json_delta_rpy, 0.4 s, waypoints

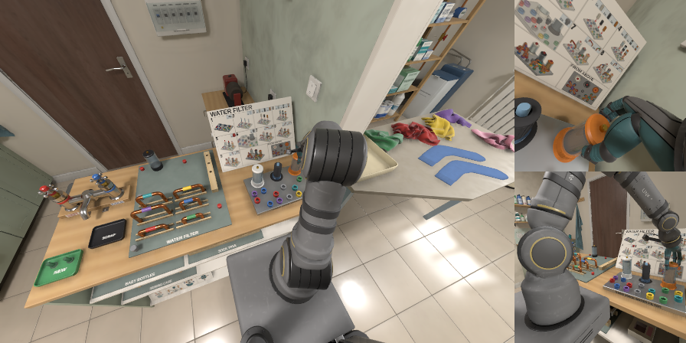R 470 -222 970, -1 1 -100, 92 -40 -1, 45, tips 12 12 105, 18 70 106, 3 69 106. Base. Head -19 51. Camera 11 134 1545, 60 -20 -78, -32 -95 0

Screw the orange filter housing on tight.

{"arm": {"position": {"x": 1.0, "y": 0.4, "z": -0.8}, "rotation": {"roll": -0.2, "pitch": -0.1, "yaw": -33.6}, "grip": 0.34, "thumb": {"thumb_x": 3.0, "thumb_y": 21.3, "thumb_z": -4.2}, "index": {"index_x": -0.2, "index_y": -16.2, "index_z": -3.2}, "middle": {"middle_x": 0.7, "middle_y": -11.0, "middle_z": -2.6}}, "base": {"forward": -0.1, "left": 0.1, "turn_left": 0.0}}
